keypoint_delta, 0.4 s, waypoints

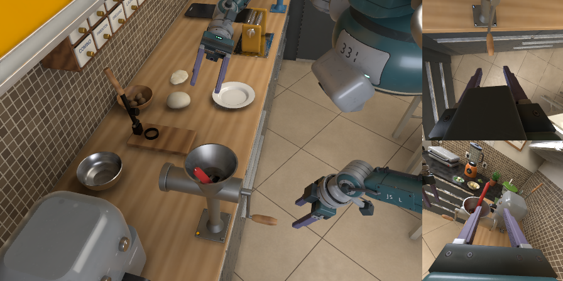R -35 493 678, -23 34 -91, -93 -34 12, 50. L 184 743 470, -31 92 26, 26 -18 95, 49. Camera 913, -3 71 70, 100 5 0

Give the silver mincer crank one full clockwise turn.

done
